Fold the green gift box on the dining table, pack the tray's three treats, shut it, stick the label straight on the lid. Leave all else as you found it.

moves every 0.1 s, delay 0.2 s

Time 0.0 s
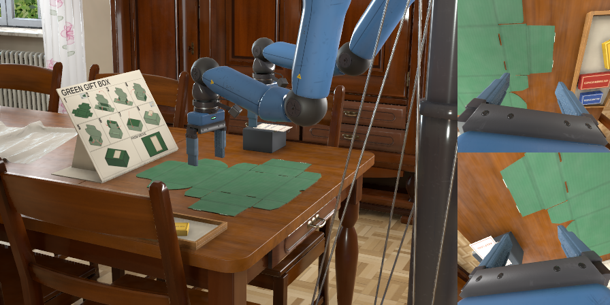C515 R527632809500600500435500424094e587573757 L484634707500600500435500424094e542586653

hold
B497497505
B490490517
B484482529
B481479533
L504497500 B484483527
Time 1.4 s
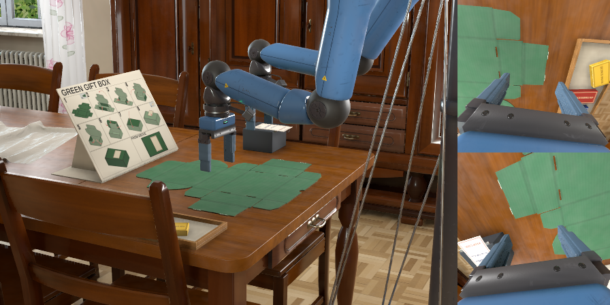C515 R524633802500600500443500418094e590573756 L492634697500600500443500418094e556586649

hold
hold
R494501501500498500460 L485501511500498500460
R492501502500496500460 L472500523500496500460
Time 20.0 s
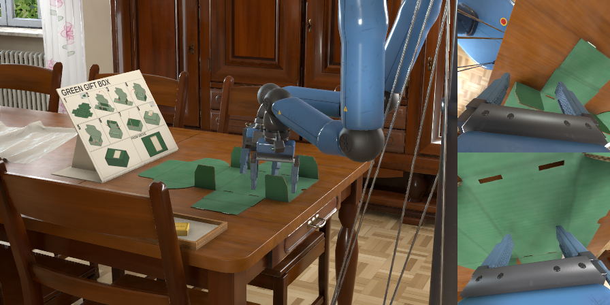C515 R518659747485594470589500454088e602597738 L528653704496600501403496525094e570602635

R500508499 L503501520500511500500
R500509500 L501501519500506500500
R500512500 L494500512
R500513500 L489498507
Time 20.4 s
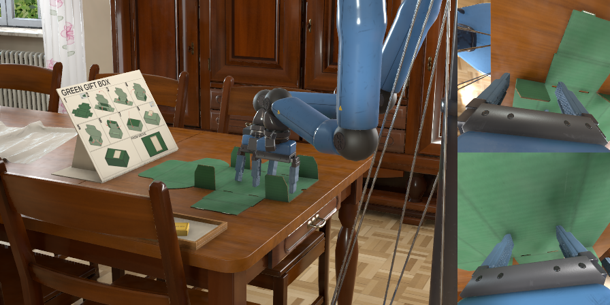C515 R517661744484594469589500454088e601597738 L529654711496600502411496546094e567602640

L489495505
L489491505
L487488508500500500500
L484487510
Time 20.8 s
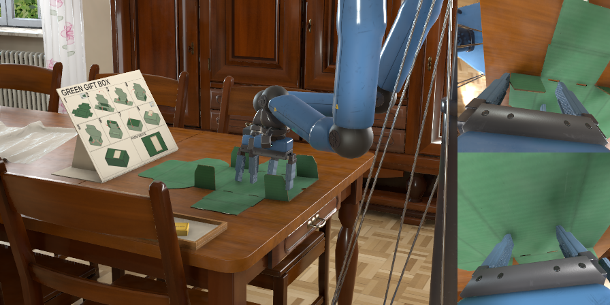C515 R517661744484594469589500454088e601597738 L527652713497600501411497546094e566602644

R501513500 L481487511
L478489512
L475492514
L474496514
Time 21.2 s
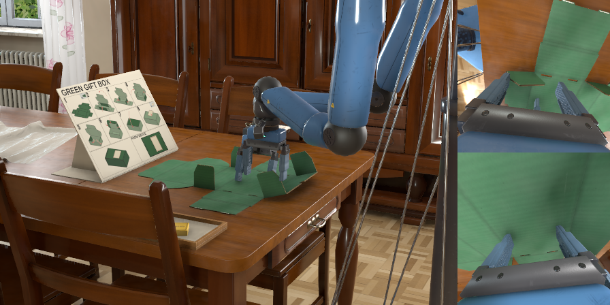C515 R517661744484594470589500453088e601597738 L521646717498600501412498547094e562601650

L475500514
L476505513
L477508512
L481511510500500501500
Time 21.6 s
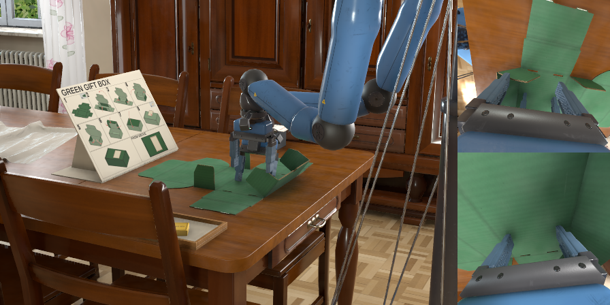C515 R517661744484594469589500453088e601597738 L512643722498600501412498547094e556599657

L486512507499500499500
L491512504499499498500
L495511502
L498510501
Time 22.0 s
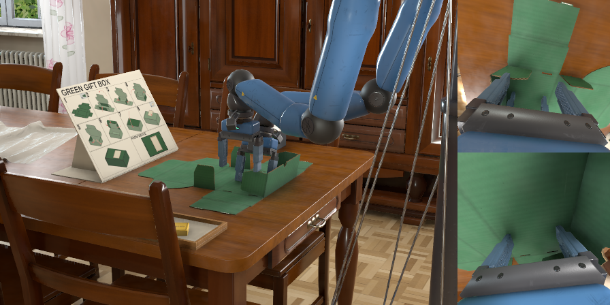C515 R517661744484594469589500453088e601597738 L506645725500600499412501547094e551598663

hold
hold
R502503501500500500460
R503493502500500500460
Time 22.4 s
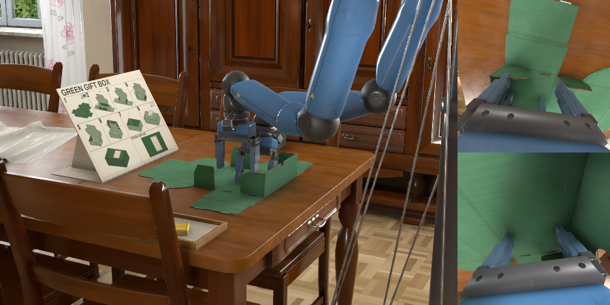C515 R517661744484594469589500453088e601597738 L505645726501600499411502546093e550597663

R505481502501500501460
R506470502
R508463501501500502460
R511460500502500504472
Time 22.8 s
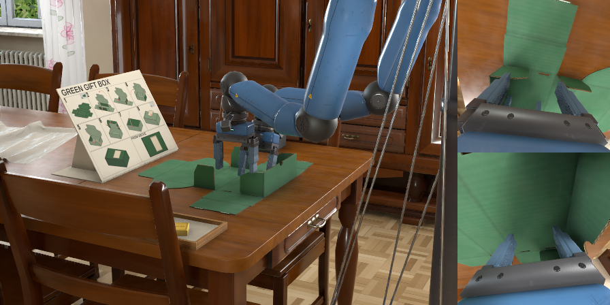C515 R518654745483594470589501454062e604598737 L504646726502600499412502547093e550597663

R520466495502500503500
R528478489501500501500
R530497484
R527513481498500498500
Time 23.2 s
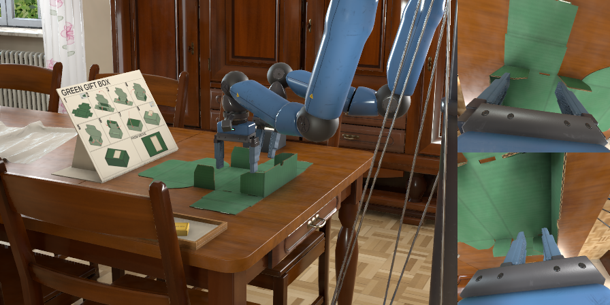C515 R527639743479594473588507453034e614600734 L504646726502600499412502547093e550597663

R514525483497500496500
R501530487497499495500
R497521493
hold
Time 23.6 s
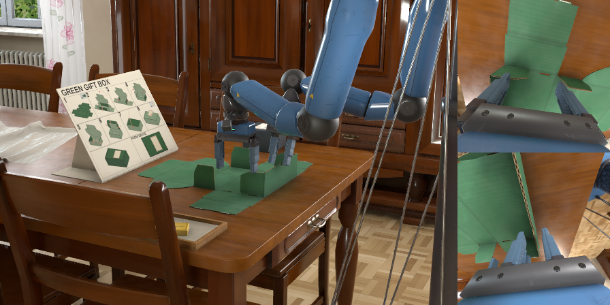C515 R534648735483594470589501454034e620601732 L505645726501600499412502547093e551597663

hold
hold
R500500500500500500466
hold
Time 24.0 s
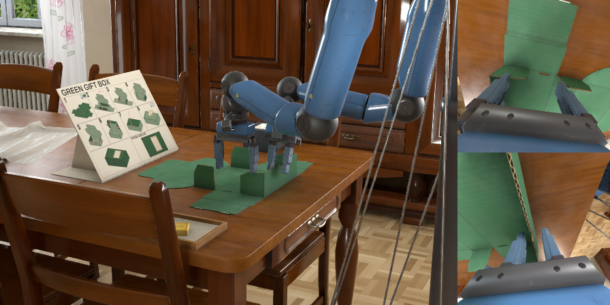C515 R533650735484594470589500454034e619601732 L504646726502600499412502547093e550597663

hold
hold
hold
hold
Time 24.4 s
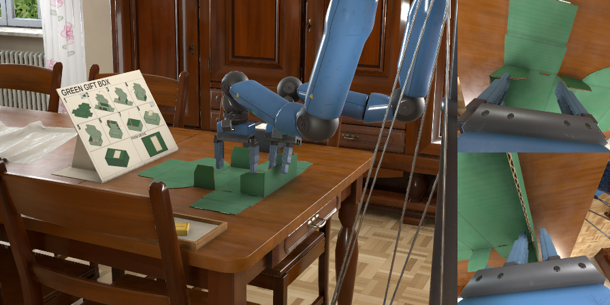C515 R533650735484594470589500454013e619601732 L504646726502600499412502547093e550597663

hold
hold
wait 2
R500501500 L500496496502500503500
R500503500 L495487493502500505500
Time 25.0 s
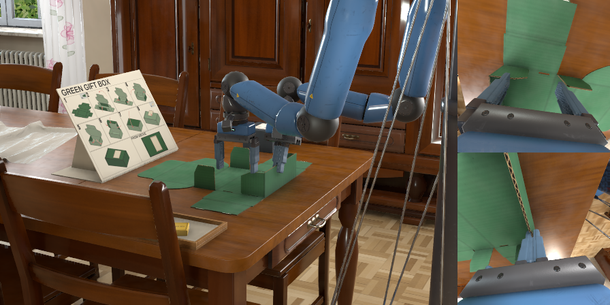C515 R533650735484594470589500454003e619601732 L505646726502600499411502546094e551597663

R500505500 L480491489501500503500
R500507500 L466503488500499499500
R500509500 L460513497499499497500
R500510500 L460518509498500497500
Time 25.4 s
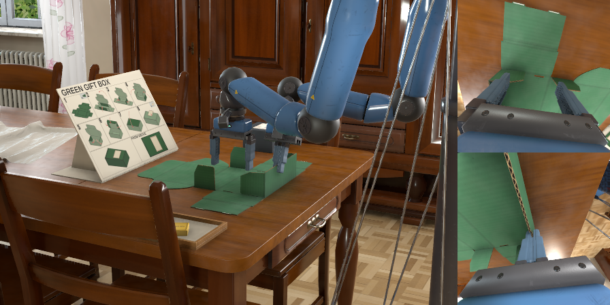C515 R533650735483594470589501454003e619601732 L497643722499600500411499546094e549597662

R500511500 L463520518498500497500
L469520524499500497500
L488516529
L507511529
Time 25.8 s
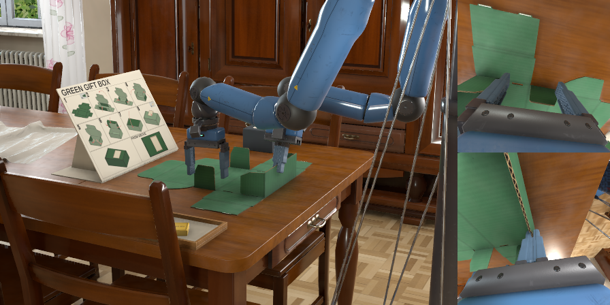C515 R533650735483594470589501454003e619601732 L481652728505600498411505546094e535589673

L514506517
L512501503
L509497496500500500500
R500511500 L509494496
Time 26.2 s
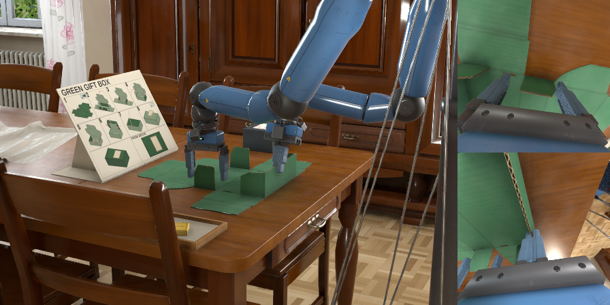C515 R533650735483594470589501454003e619601732 L485654735504600498411505546094e535588677

L511492495
L513490494
L517490492
L520491490
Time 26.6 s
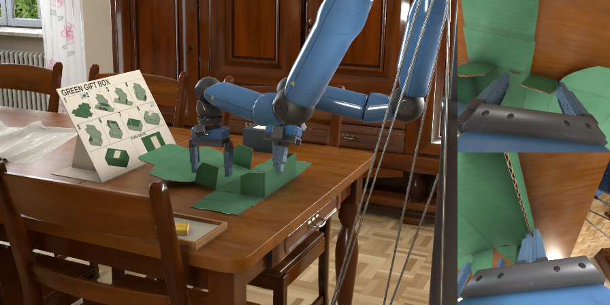C515 R533650735484594470589500454003e619601732 L488649734503600499411503546094e539591674

L523494489
L524497488
L524500488
L524504488
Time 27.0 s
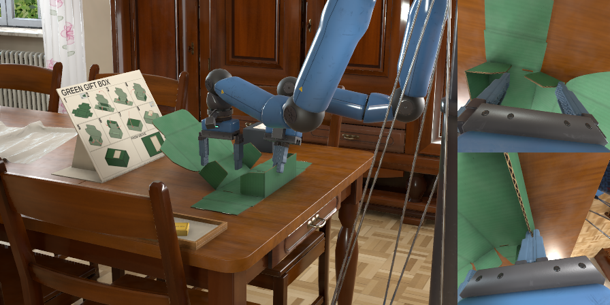C515 R533650735484594470589501454003e619601732 L496644730502600499411502546094e545594669

L522507489
L520510490
L516512492
L513512494
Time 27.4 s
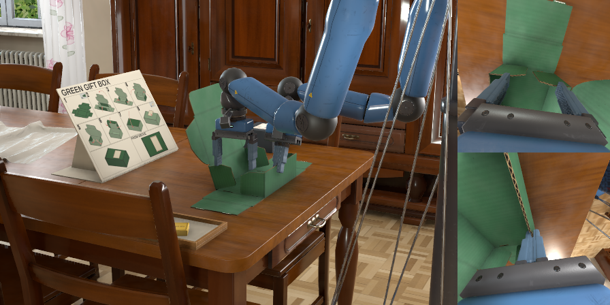C515 R533650735483594470589501454003e619601732 L506644725502600499411502546094e551597663

L509512496499500499500
L505512498500500502500
L503513499
L503514499500500499500
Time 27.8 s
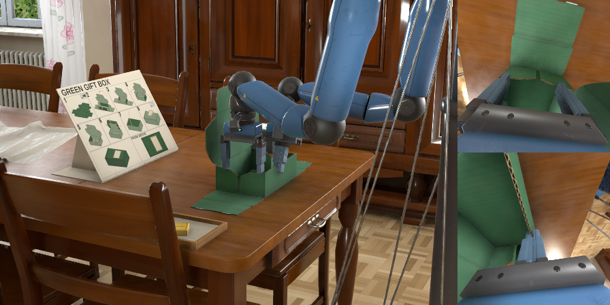C515 R533650735483594470589501454003e619601732 L509645724499600500411500546093e554599660

hold
hold
R499506500499500498520
R499501500
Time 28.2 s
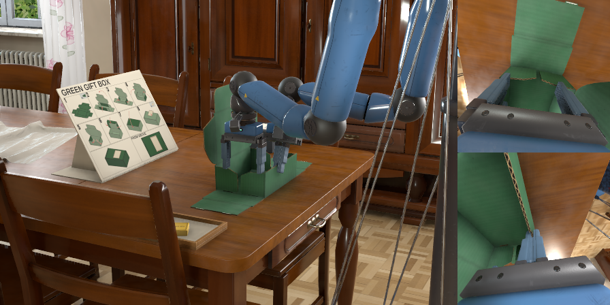C515 R533650735483594470589502454003e619601732 L509645724500600500411500546093e554599660

R499500500500500499500
hold
R499500501
hold
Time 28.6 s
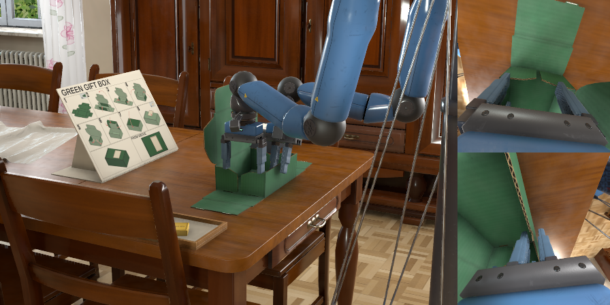C515 R533650735484594470589501454023e619601732 L509645724500600499411501546093e554599660

hold
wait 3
R498502502
R497502502
hold
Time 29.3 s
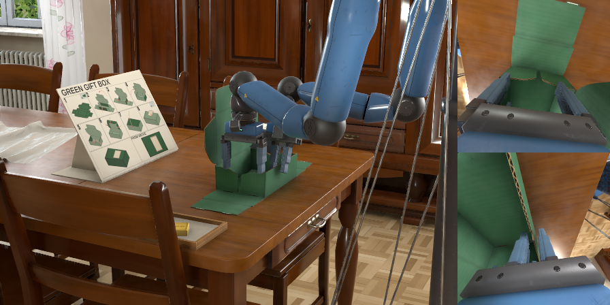C515 R533650735484594470589500454023e619601732 L509645724501600499411501546093e554599660

hold
R499498502500500500534
R502484507501500502500
R505470515502502503500
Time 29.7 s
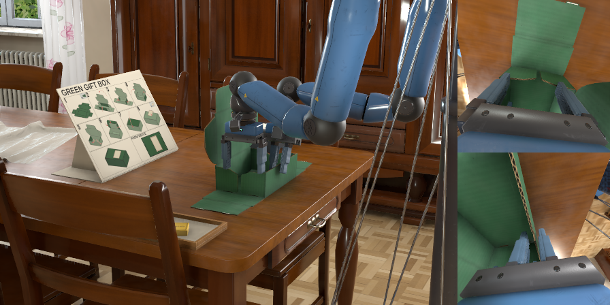C515 R533650735484594470589501454023e619601732 L509645724501600499411501546093e554599660

R509472528504510501500
R513484539506518497500
R515494546508524495500 L501514500
R516499549508526495500
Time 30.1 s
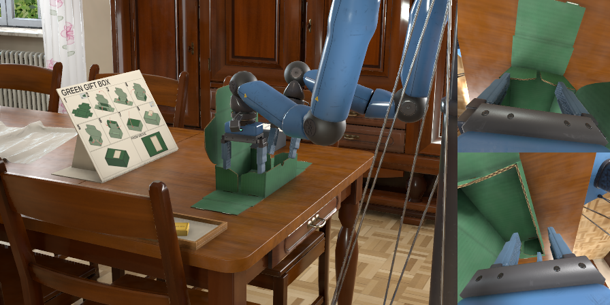C515 R537639746479595479581505442057e622601732 L509645724501600499411501546093e554599660

R517500549508527495500
R517501550508527494500
R516504551507527494500
R514508551505527494500
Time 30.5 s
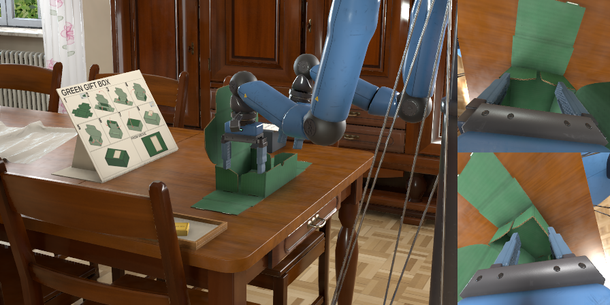C515 R545638767482598498553508416057e623602732 L509645724501600499411501546093e554599660

R510513551502526494500
R507517551499524495500
R506519551497524496500
R505519550496524496500
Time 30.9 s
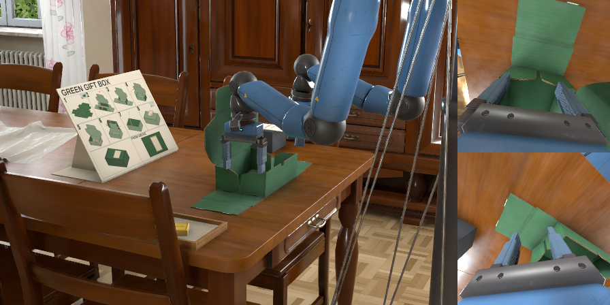C515 R551643788490599506518508402057e618601738 L509645724501600499411501546093e554599660

R505519549497523496500
R505519548497522496500
R504517545497521497500
R504515539498518497500
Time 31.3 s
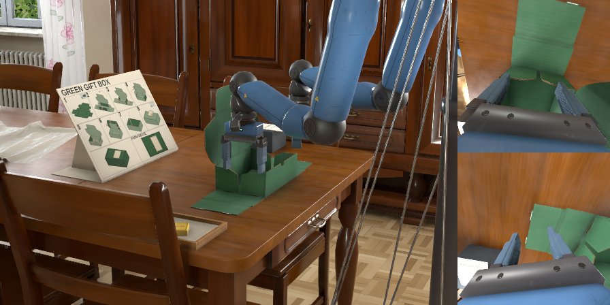C515 R553651809497600502484502401057e609597750 L509645724501600499411501546093e554599660

R502509523499511498500
R500503508
hold
hold
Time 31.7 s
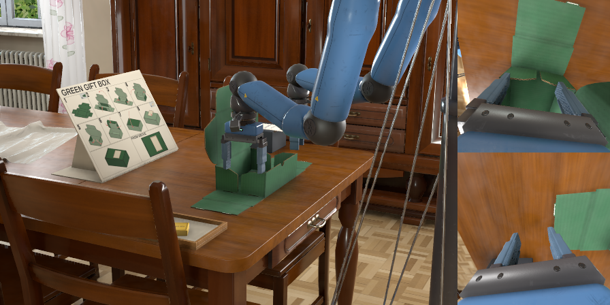C515 R555654820500600500467500406057e605594758 L509645724501600499411501546093e554599660

R496515500
R494527499
R495522500
R497511500
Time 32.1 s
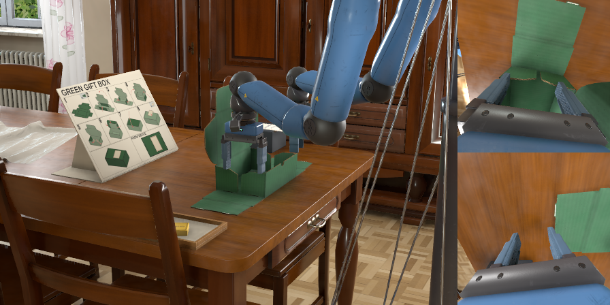C515 R554660819500600500467500406057e604593758 L509645724501600499411501546093e554599660

R498506499
R498506498
R496504496
R495503495500500501500
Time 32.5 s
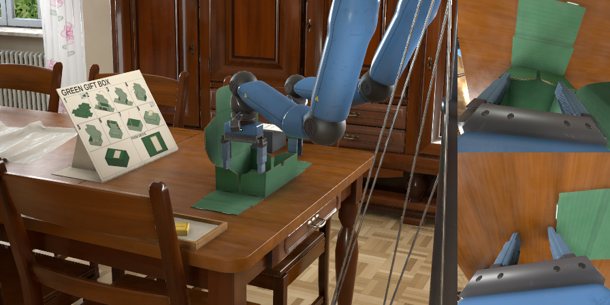C515 R554663819500600500467500406056e604593759 L509645724501600499411501546094e554599660

R496500496504500509500
R497496497507501517500
R499494495502506519500
R500495494493511519500
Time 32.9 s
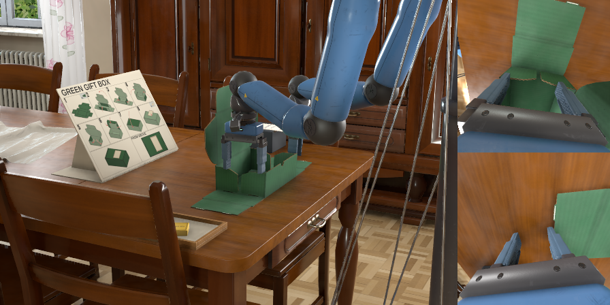C515 R553662818487599507466502406056e610597752 L509645724500600499411501546093e554599660

R499496493484509516500
R497495491479504512500
R493492487477498508500
R489489483476493504500
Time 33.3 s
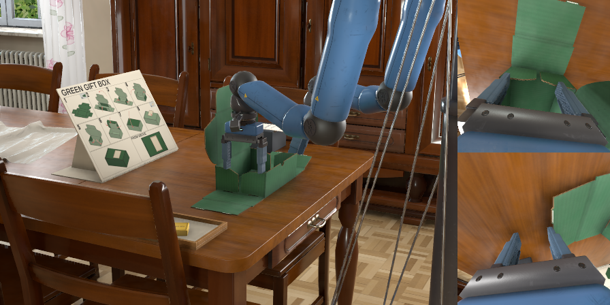C515 R553659816464593492456476413056e615597752 L509645724501600499412501547093e554599660

R488485478474491502500
R487482476474491500500
R486478475478494496500
R486477473484496493500
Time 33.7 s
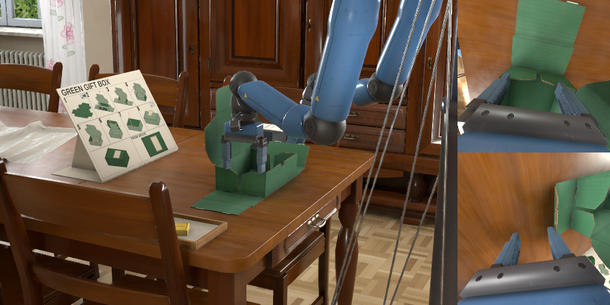C515 R549652807463582455467444425056e609592765 L509645724501600499412501547093e554599660

R485481471491498495500
R483487469498499498500
R482492467
R481496466
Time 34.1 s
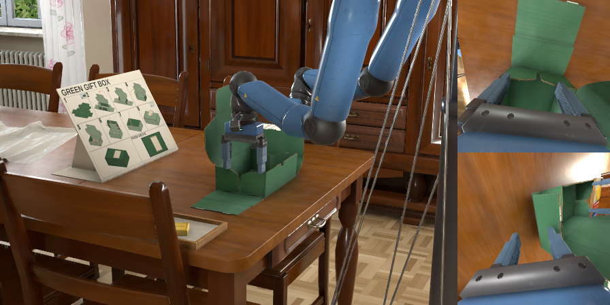C515 R543643795470576443465435432057e605592763 L509645724501600499411501547093e554599660

R482500467
R482505468
R482512468
R483518469501500499500
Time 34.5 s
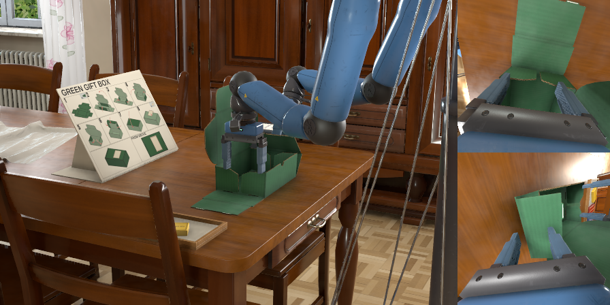C515 R535643780470577443465436432057e606595755 L509645724501600499411501547093e554599660

R489516479509500494500
R495511491518500490500
R497509497522500489500
R498508500522500489500
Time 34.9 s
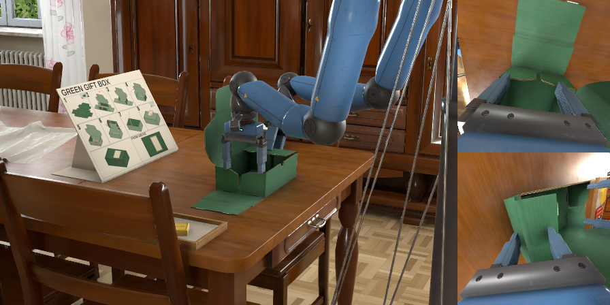C515 R530648771477586454460449424057e606597748 L509645724501600499411501546093e554599660

R498509501522500489500
R499510502522500488500
R501513505519500490500
R502515509515500492500
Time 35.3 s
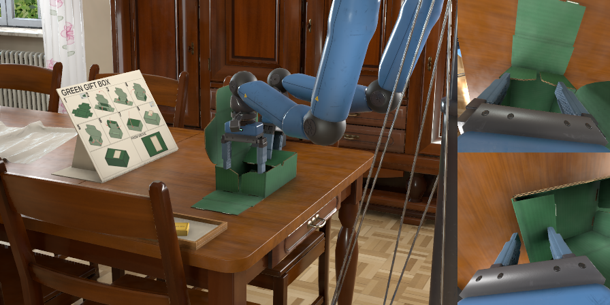C515 R530651770493599486454484412057e605598742 L509645724501600499411501546093e554599660

R503516510508500495500
R503516509503500498500
R502516506
R500514503
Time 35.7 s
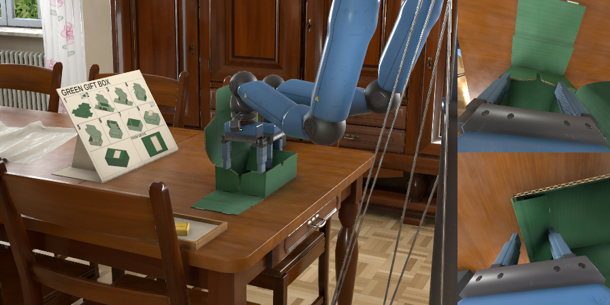C515 R532657774500600500454500411057e604598740 L509645724501600499411501546093e554599660

hold
hold
hold
R498502501500500500460
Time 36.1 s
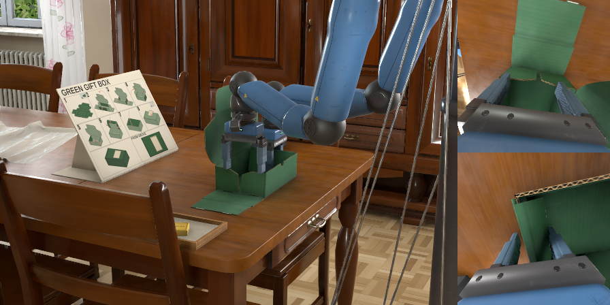C515 R532661774500600500454500411057e604598741 L509645724501600499411501546093e554599660

R498502501500500500460
R499501501500500500460
hold
R499501502500500499460
R500501505501500499468 L500515498500500501500
R500503504
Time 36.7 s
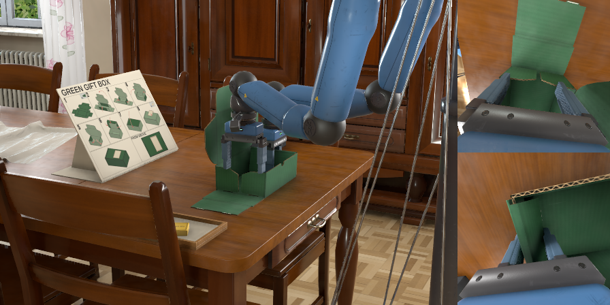C515 R532660773499600499454499411029e604598741 L509645724501600500411501546094e554599660

hold
hold
hold
hold
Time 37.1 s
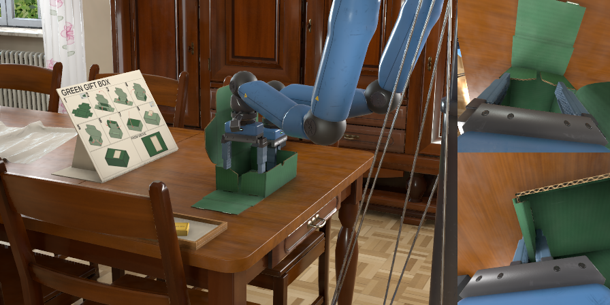C515 R533660775500600500454500411013e604598741 L509645724501600499411501546093e554599660

hold
R498502499
R498501499
hold
R498500499
R498499499
hold
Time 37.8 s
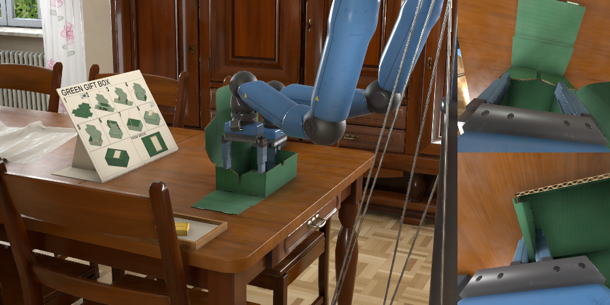C515 R533660775500600500454500411013e604598741 L509645724501600499411501546093e554599660

hold
hold
R498504499499500500506
R498508499 L500514498501499501500
R498511499
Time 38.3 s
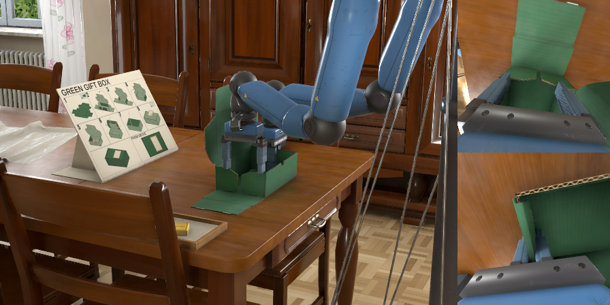C515 R533660775500600501454500411013e604598741 L509645724501600499411501546093e554599660

R498514499
R498518500
R498519499499500499506
R499516499499500499500 L499512499
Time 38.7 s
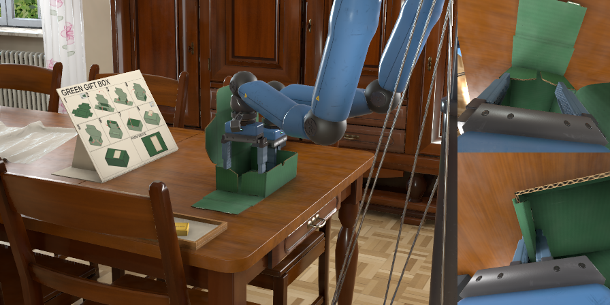C515 R532661775499600501454500411014e604597741 L510645724501600500411501546094e554599660

L499508499
R499510499 L499503499
R499507499 L499496498500499501500
L495488494501493502500
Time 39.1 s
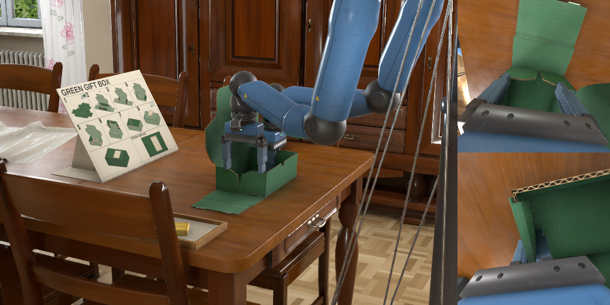C515 R532662775499600500454500411014e604598741 L510645724501600500411501545093e554599659

L490482490503486503500
L487488483503479503500
L483497478503474503500
L482502477503472503500
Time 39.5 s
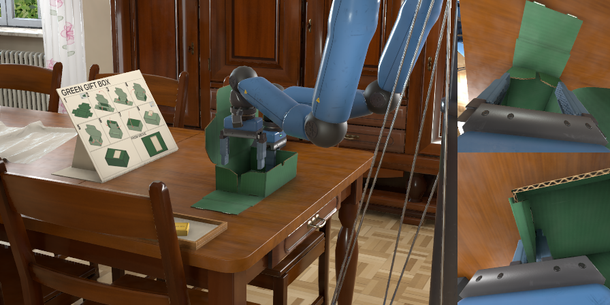C515 R532662775499600500454500411014e604598741 L507639720498600502405497531094e555600656

L482503477503471503500
L481504474503471502500
L480506471502472501500
L479508469500472499500
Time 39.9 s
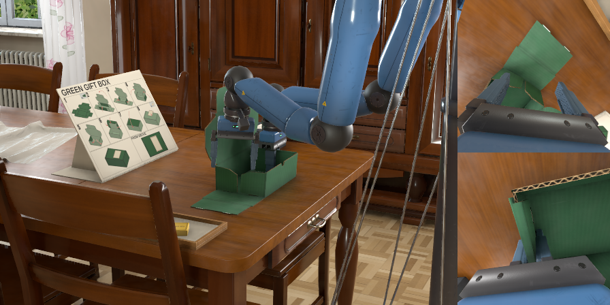C515 R532662775499600500454500411014e604598741 L500640709492600505401493488094e558601650

L478510467499471496500
L478511465499471495500
R500506499 L479511465499472495500
L480511466499473496500
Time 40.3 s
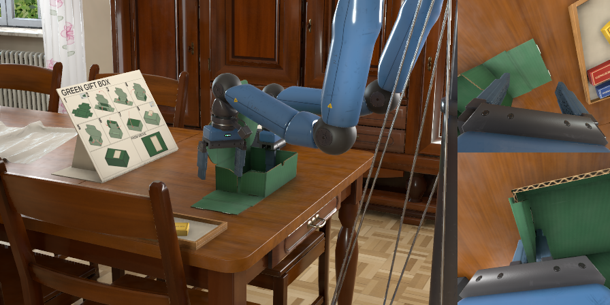C515 R532662775499600500454500411014e604598741 L491643695494600502415496447094e557601648

L482510470499476496500
L489506482499485498500
hold
hold
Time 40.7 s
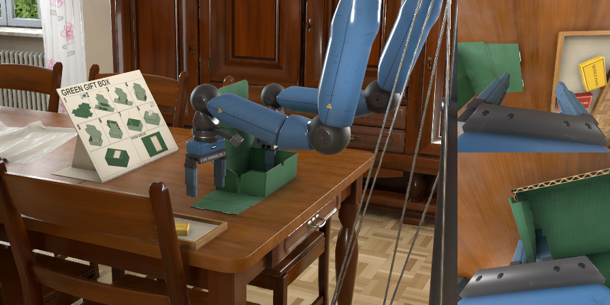C515 R532662775499600500454500411014e604598741 L483647681500600501441500419094e554601647

hold
hold
hold
L498501501
